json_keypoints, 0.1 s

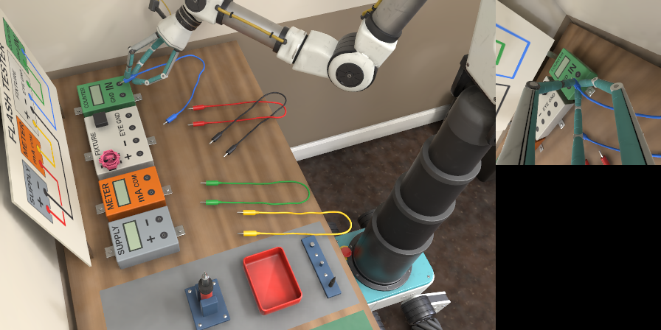R 586 -505 70, 71 0 -71, -70 -12 -70, 8, tips 0 -14 198, 7 3 198, -9 4 198. Base. Camera 617 388 981, -21 -51 -84, -95 31 5
{"arm": {"points": [501.1, -505.1, 154.5, 595.8, -502.9, 79.6, 576.1, -506.4, 59.8], "thumb": [0.0, -14.0, 198.4], "index": [7.2, 3.4, 198.3], "middle": [-8.5, 4.3, 197.9]}, "base": [0.0, 0.0, 0.000]}

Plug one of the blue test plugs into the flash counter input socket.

{"arm": {"points": [517.0, -500.4, 175.1, 596.6, -502.1, 84.7, 581.4, -509.2, 73.7], "thumb": [0.0, -1.5, 193.9], "index": [-10.2, -6.8, 189.9], "middle": [8.6, -5.5, 190.1]}}
